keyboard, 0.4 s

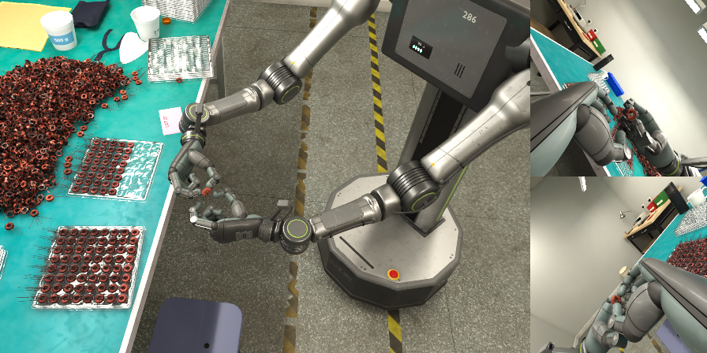R -123 894 690, 63 15 -77, -77 0 -63, 8, tips 21 36 128, 22 70 130, 7 53 77, -12 50 68, -26 49 62. L -130 924 701, -65 -5 76, 76 0 65, 21, tips 20 -29 128, 20 -83 129, 8 -52 88, -12 -48 78, -25 -46 71. Camera 1875, 2 77 64, 100 -2 0

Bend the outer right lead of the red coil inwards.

R> a41 f9 w34 i10 j8 x8 L> d40 r2 s39 k5 l4
